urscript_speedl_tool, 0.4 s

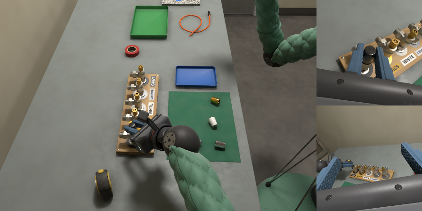R 157 378 868, -88 7 -47, -46 14 88, 110. L -93 651 454, -65 49 58, 67 0 74, 21. Camera 753, -2 77 63, 100 2 0

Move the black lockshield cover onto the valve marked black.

speedl(in_tool([0.000, 0.000, 0.000, 0.00, 0.00, 0.00]), a=5) # right
rq_move(0) # right
speedl(in_tool([-0.011, 0.002, 0.007, 0.00, 0.00, 0.00]), a=5) # left
rq_move(255) # left
